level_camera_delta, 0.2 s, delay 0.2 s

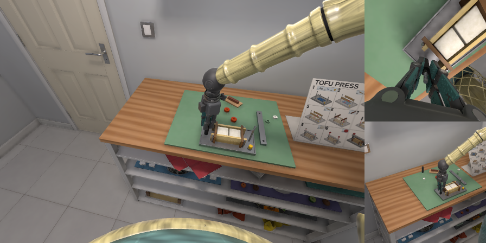R 118 547 544, 0 100 0, 29 0 -96, 15. Base. Camera 640, 0 70 72, 100 0 0

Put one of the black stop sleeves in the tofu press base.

R500501500500500500519 B500500500
